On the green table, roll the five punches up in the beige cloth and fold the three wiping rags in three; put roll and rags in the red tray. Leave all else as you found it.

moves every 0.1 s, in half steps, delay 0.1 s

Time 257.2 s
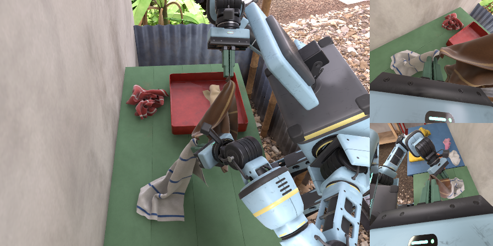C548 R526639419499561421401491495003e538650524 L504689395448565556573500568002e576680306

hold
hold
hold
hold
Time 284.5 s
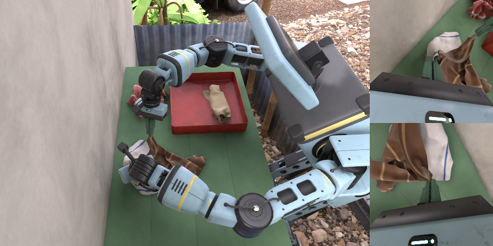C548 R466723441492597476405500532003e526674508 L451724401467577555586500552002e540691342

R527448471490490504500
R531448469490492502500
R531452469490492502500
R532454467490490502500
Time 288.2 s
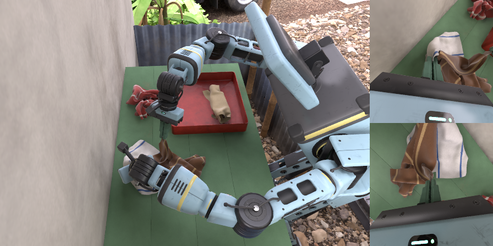C548 R476724435487597478413500550003e527671511 L451724401467577555586500552002e540691342

R469544523508514496500
R473544517506512496500
R478546509504512496500
R482546503504512496500
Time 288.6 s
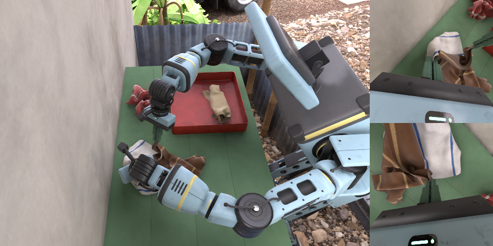C548 R470735439488598483419500558003e526676507 L451724401467577555586500552002e540691342

R486544503504510498500
R490542502504508498500
R494542500
R498536498500502500500
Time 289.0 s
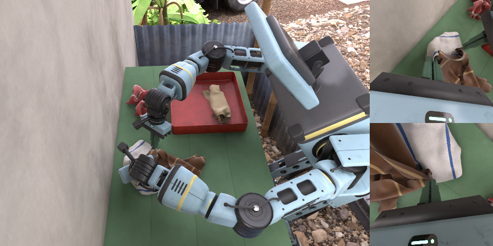C548 R468744440489599487422500563003e525682504 L451724401467577555586500552002e540691342

R500522498
hold
hold
hold
hold
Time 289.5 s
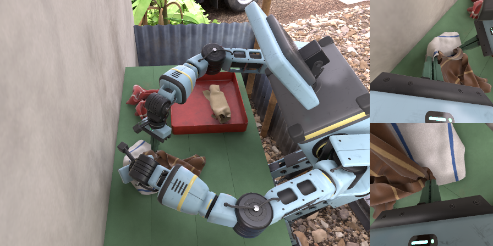C548 R468747439489598487422500563003e525683504 L451724401467577555586500552002e540691342

R500502500500500500510
R500502500500500500508
hold
hold
hold
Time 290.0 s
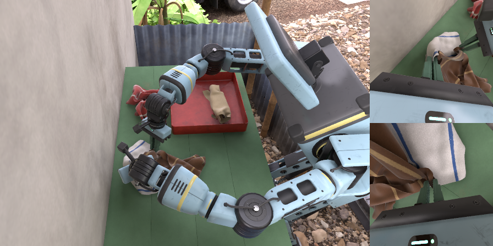C548 R468747439489598487422500563011e525683504 L451724401467577555586500552002e540691342

hold
R500498500500500500511
hold
R500500500
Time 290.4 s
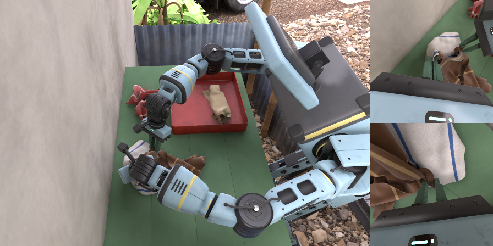C548 R468747439489598487422500563022e525683504 L451724401467577555586500552002e540691342

hold
hold
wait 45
R500500500500500500510
hold
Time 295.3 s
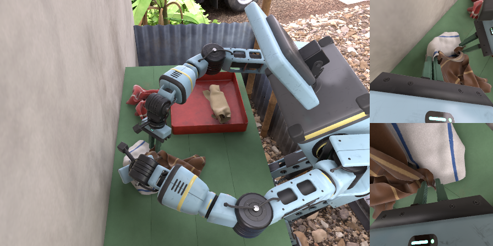C548 R468747439489598487422500563030e525683504 L451724401467577555586500552002e540691342

hold
hold
R500500500500500500511
hold
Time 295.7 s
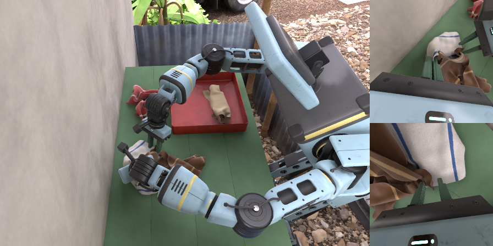C548 R468747439489598487422500563043e525683504 L451724401467577555586500552002e540691342

hold
hold
hold
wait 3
R500502500498500498500
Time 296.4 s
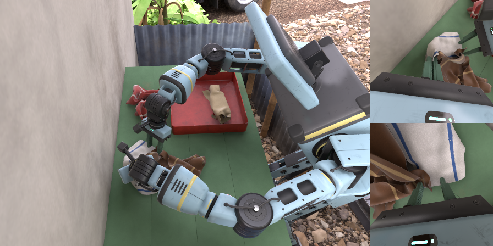C548 R468747439489598487422500563043e525683504 L451724401467577555586500552002e540691342

R502504498498500498497
R502506498498500496500
R502506498496500496500
R502506498496500496500
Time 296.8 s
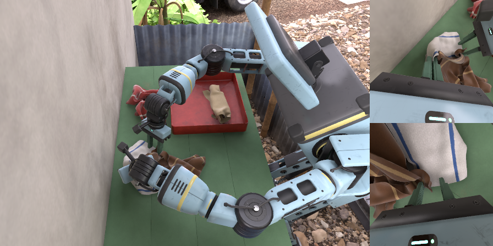C548 R468748439492598485422503563040e525684504 L451724401467577555586500552002e540691342

R500504500
R500502500
R500502500498500500500
hold
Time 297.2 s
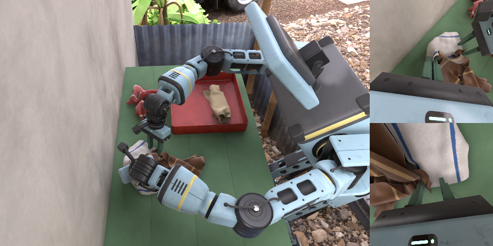C548 R468749439493598483422505563040e524685504 L451724401467577555586500552002e540691342

R500500500
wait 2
R500502500502500502500
R500504500504500502500
R500504500504500502500
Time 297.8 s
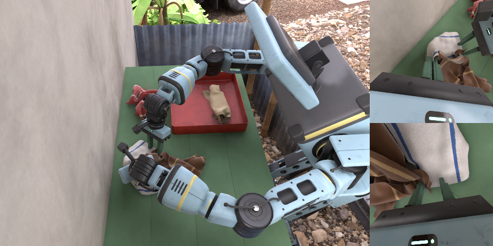C548 R468749439492598484422504563040e524685504 L451724401467577555586500552002e540691342

R500504500502500502500
R500504500502500502500
hold
hold
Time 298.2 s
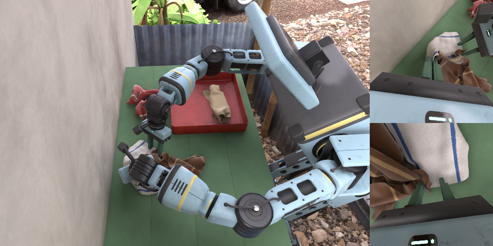C548 R468749439490598485422502563040e525684504 L451724401467577555586500552002e540691342

hold
R500504500500500500495
hold
hold
hold
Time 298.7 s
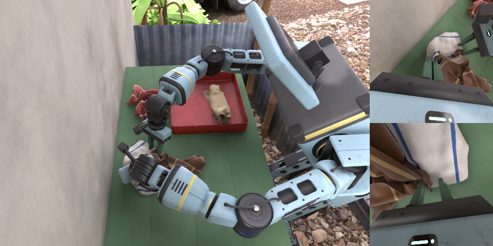C548 R468749439490598485422502563035e525685504 L451724401467577555586500552002e540691342

R500504502500500500495
hold
hold
hold
R500504500502500500495
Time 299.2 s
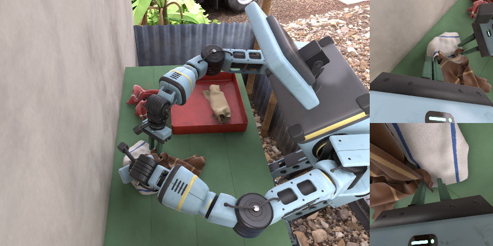C548 R468749439491598485422502563030e525685504 L451724401467577555586500552002e540691342

hold
hold
hold
R498504502500500500495
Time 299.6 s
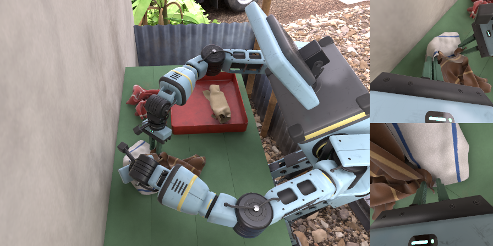C548 R468749439490598485422502563025e525684504 L451724401467577555586500552002e540691342

hold
hold
hold
R500504500500500500495
hold
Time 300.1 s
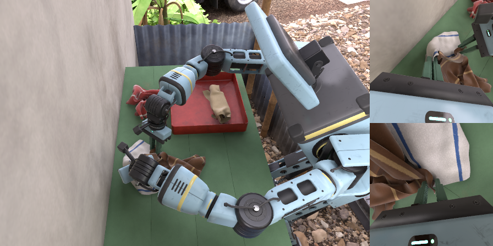C548 R468749439491598485422502563015e525685504 L451724401467577555586500552002e540691342

hold
hold
R500504502502500500495
hold
R500504502500500500500
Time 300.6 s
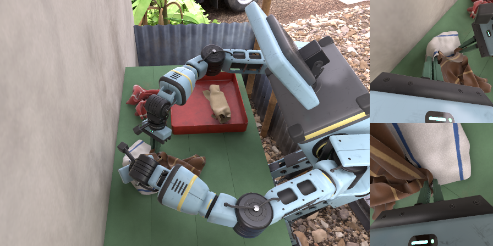C548 R468749439490598485422502563010e525684504 L451724401467577555586500552002e540691342

hold
R500504502500500500497
hold
hold
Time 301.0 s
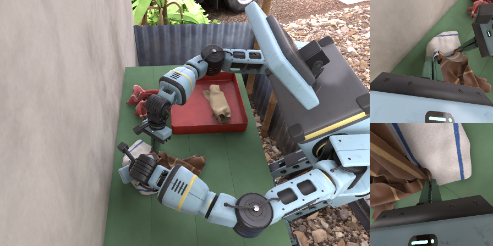C548 R468749439490598485422502563004e525684504 L451724401467577555586500552002e540691342

hold
R498504500500500500495
hold
R500504500
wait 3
R498504504502500500510
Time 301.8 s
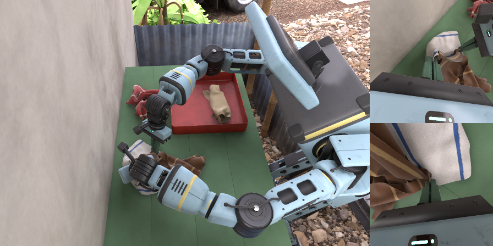C548 R468749439490598485422502563003e525684504 L451724401467577555586500552002e540691342

R494504506502500500513
R492504506
R494504504500500500508
R494504506
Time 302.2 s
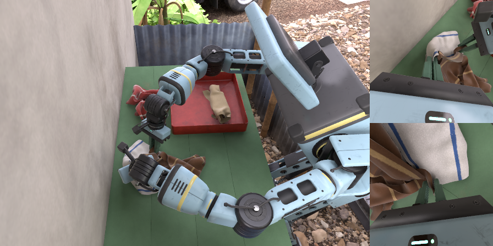C548 R467749440490598486422501563024e525685504 L451724401467577555586500552002e540691342

R494504506502500502508
R494504508
R494504506500500500508
R492504508500500500500
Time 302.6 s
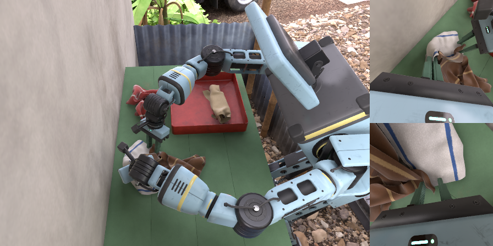C548 R466749441489598486422501563040e524685504 L451724401467577555586500552002e540691342

R494504506
hold
hold
hold
R498504502500500498500
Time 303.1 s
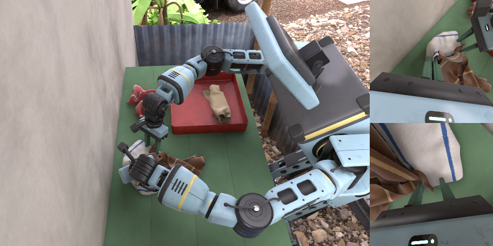C548 R465749442489598486422501563040e524685504 L451724401467577555586500552002e540691342

R498504502496500496500
R500506500494500494500
R500506500494500494500
hold
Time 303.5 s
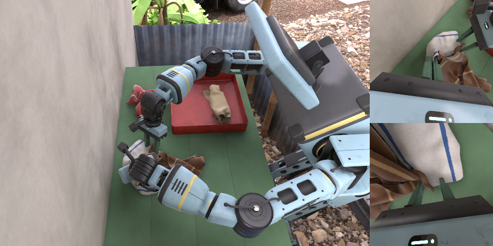C548 R465749442493598482422506563040e524686504 L451724401467577555586500552002e540691342

hold
R500508500500500498500
hold
R500506500506500506500
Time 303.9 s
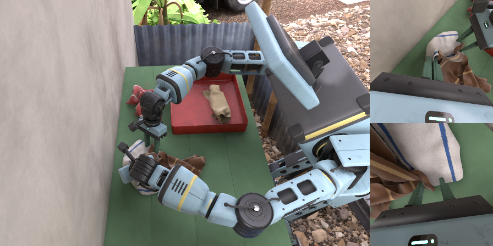C548 R465749442494598482422506563040e524686503 L451724401467577555586500552002e540691342

R500504500509500512500
R500502498508494508500
R498504498504486502500
R498504498502484500500
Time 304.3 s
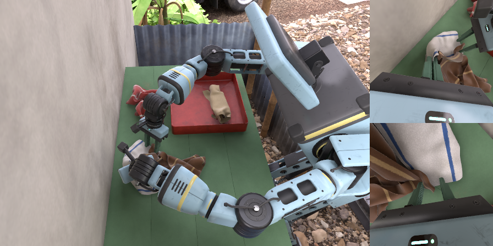C548 R465749441488598487419498559040e525685503 L451724401467577555586500552002e540691342

R498504498500486500500
R498504498498490498500
R498504500496496494500
R498504500494500492500
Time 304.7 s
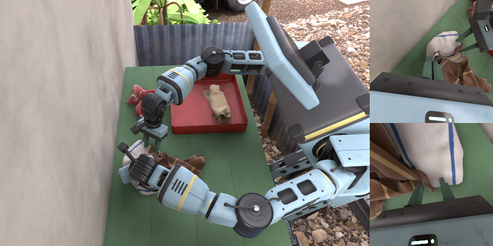C548 R464749441492599485415501553040e524686502 L451724401467577555586500552002e540691342

R500504500494500492500
R500504500496500494500
hold
hold
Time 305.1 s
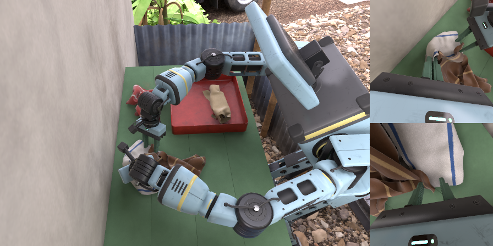C548 R464749441496598482415506553040e524687501 L451724401467577555586500552002e540691342

R500506500502500502500
R500508500504500506500
hold
R500506500500500500495
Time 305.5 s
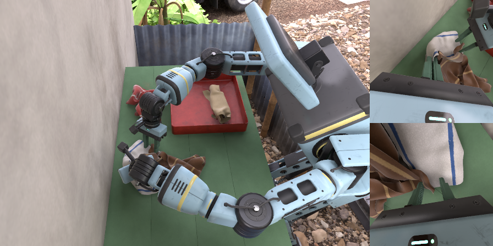C548 R464749441493598484415502553040e524687502 L451724401467577555586500552002e540691342

hold
R500506500500500500490
hold
R500506502500500498496
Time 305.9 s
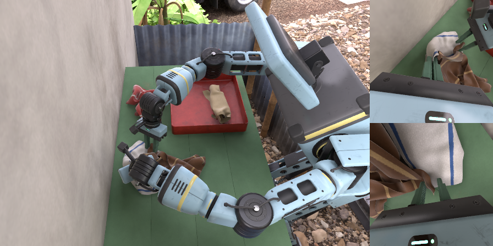C548 R464749441493598484415503553029e524687502 L451724401467577555586500552002e540691342

hold
hold
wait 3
R498506502500500500495
R498506502500500500490
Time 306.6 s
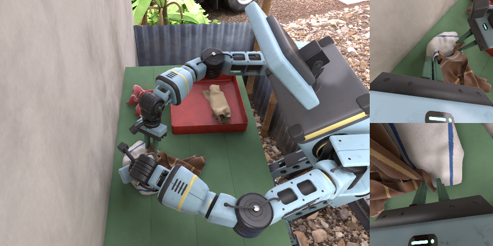C548 R464749441494598483415504553023e524687502 L451724401467577555586500552002e540691342

R500506502500500498500
R500506502500500498495
hold
R498506502500500500497
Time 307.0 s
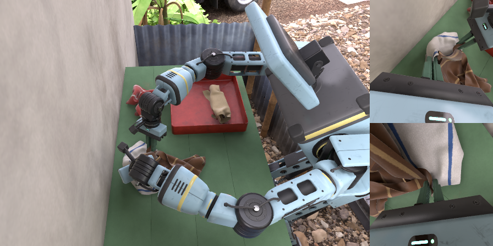C548 R464749441495598483415505553011e524687502 L451724401467577555586500552002e540691342

hold
R500506500498500498495
hold
R500506500
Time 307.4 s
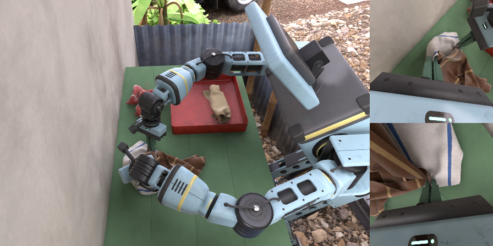C548 R464749441495598482415506553004e524687502 L451724401467577555586500552002e540691342

hold
hold
R502490502500498502500
R504472504500494504500e499474512
R504454504500492506500
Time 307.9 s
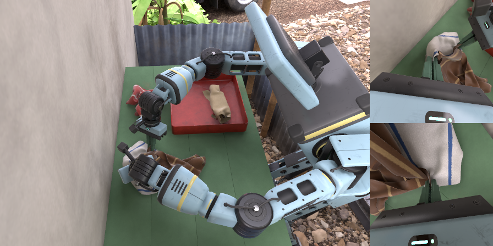C548 R465746441494598482414504551004e525685503 L451724401467577555586500552002e540691342

R506448504500492506500
R506452504500492506500
R504462504500492504500
R502478502
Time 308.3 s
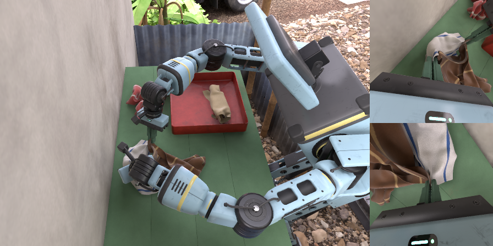C548 R465736442491598481411501546004e525679507 L451724401467577555586500552002e540691342

R500492500
hold
hold
R500500500500500502500
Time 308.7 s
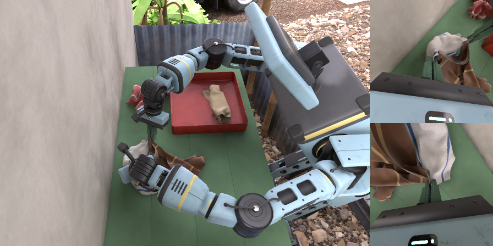C548 R465735442491598481411501545004e525678507 L451724401467577555586500552002e540691342

hold
hold
R502480500500494502500 L510486492500504502500
R506458498500488504500 L521472481502510502500
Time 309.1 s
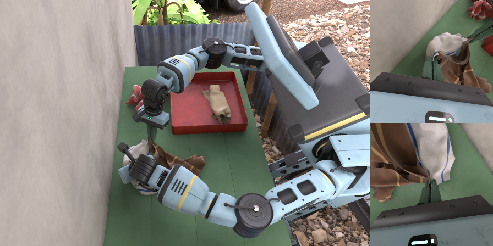C548 R466734442490598481410499544004e526677507 L452723401467577555586500551002e540691341

R510440496500484504500 L529460471502514504500
R512430497500480506500 L533456470502518504500
R514424499500478506500 L536450468502520504500
R514420497498478508500 L536444466502518504500e519478471
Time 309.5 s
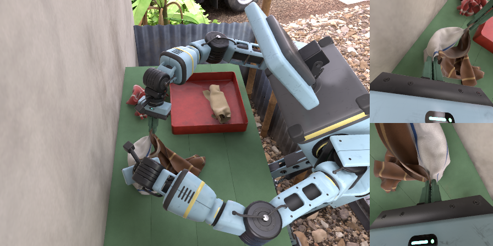C548 R468719442489597479405496531004e527671509 L459713394472575560592502540002e544689334

R514420495498480508500 L538442468502518504500e519474473
R514420495498482508500 L535442470502518504500
R512424495498482508500 L533442472502516506500
R512426493498484508500 L531440475502514506500
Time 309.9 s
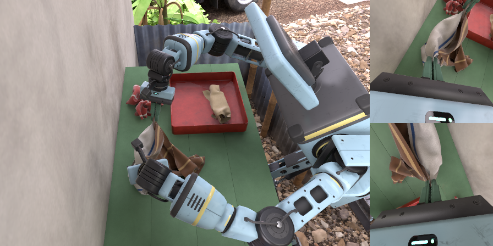C548 R471701441486596475402490517004e530663510 L467700387477573564596506528002e549684328

R515428489496486508500 L531438477502514508500
R515430487496488510500 L529434477502514508500
R515428485493488512500 L529430477502512508500e517470489
R517428483494488510500 L529430479502510508500
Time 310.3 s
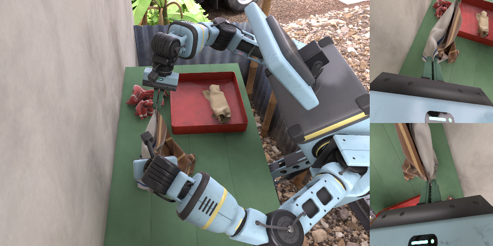C548 R474685438482594470402484508004e532657509 L473686382479571567598512518002e552679325

R519426485494488510500 L529428481502510510500
R519424485493488512500e518462495 L527428481502510508500
R521422487493488512500 L529426483502510508500
R525418489493490512500 L531422483502508508500
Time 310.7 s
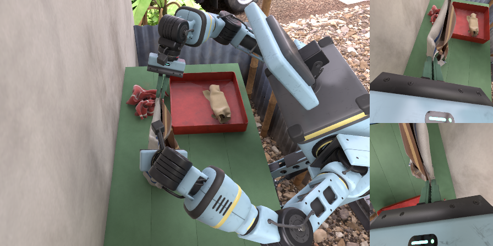C548 R478668434478590463403476500004e536649508 L480670378479569570598518511002e554673324

R527418489491490512500 L531422483500508508500
R527416489491490512500 L529422485500508510500
R524428491494492510500 L525432489500506508500e512462507
R520444491494494510500 L520444491500504506500
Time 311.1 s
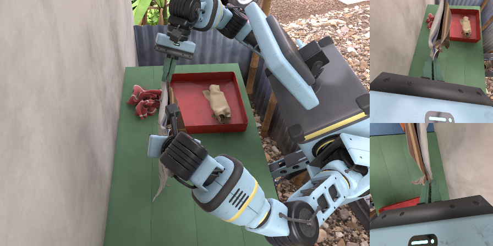C548 R483651432473586456405468496004e540643507 L486653375478567571597524506002e556665326

R512468495 L512468495
hold
R498500500
hold
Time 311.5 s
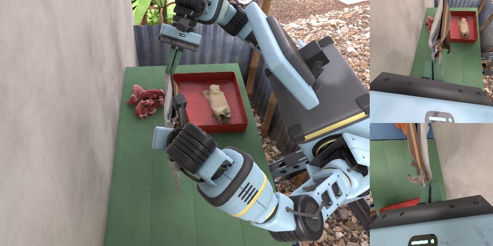C548 R484647432472584454406466495004e541641507 L488649374478567571596526505002e557663326

hold
hold
hold
hold
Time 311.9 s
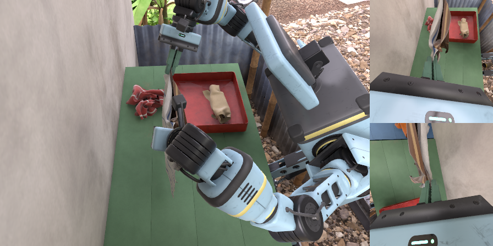C548 R485647432472584455406466495004e541641507 L488649374478567571596526505002e557663326

hold
hold
hold
hold
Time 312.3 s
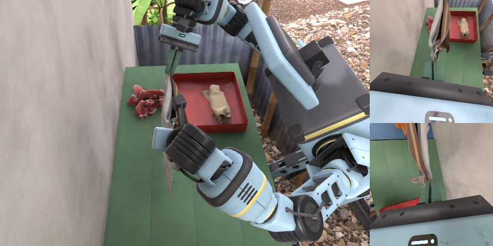C548 R485647432472584455406466495004e541641507 L488649374478567571596526505002e557663326

hold
hold
hold
hold
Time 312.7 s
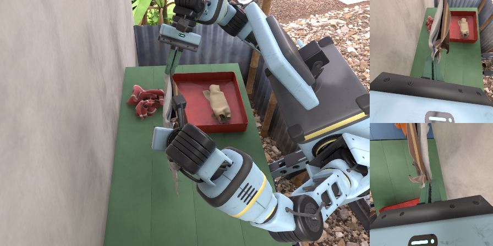C548 R484647432472584455406466495004e541641507 L488649374478567571596526505002e557663326

hold
hold
hold
hold
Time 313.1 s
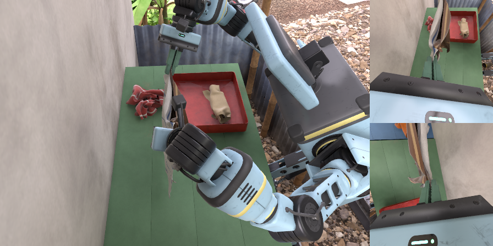C548 R484647432472584455406466495004e541641507 L488649374478567571596526505002e557663326

hold
hold
hold
hold
